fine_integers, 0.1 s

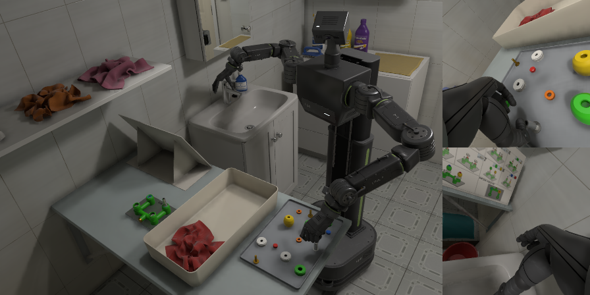R 273 -536 207, 0 0 -100, 90 -43 0, 81, tips 13 -10 103, 18 89 104, 3 90 105, -11 90 102, -24 88 86. L 552 407 60, 0 0 -100, -98 20 0, 13, tips 14 -21 91, 14 -57 92, 6 -36 62, -8 -34 55, -18 -33 50. Base. Camera 1190 1013 1038, -40 -73 -55, -83 54 -11
27307,-53609,20667,-26582,-16714,-24,8060,1256,-1039,10328,1774,8901,10426,331,8963,10528,-1054,8992,10217,-2366,8785,8576,55153,40714,5988,-19911,24271,-10,1329,1407,-2108,9064,1426,-5746,9152,565,-3648,6188,-817,-3422,5523,-1771,-3287,4980,0,0,0

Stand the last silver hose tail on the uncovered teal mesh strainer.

27317,-53615,20662,-26575,-16709,-3,8060,1252,-1034,10329,1776,8898,10428,330,8961,10529,-1056,8989,10218,-2367,8783,8577,54680,41456,4532,-19746,24412,14,1335,1421,-2086,9065,1424,-5750,9148,566,-3658,6150,-821,-3431,5473,-1747,-3283,5054,-7,-10,6
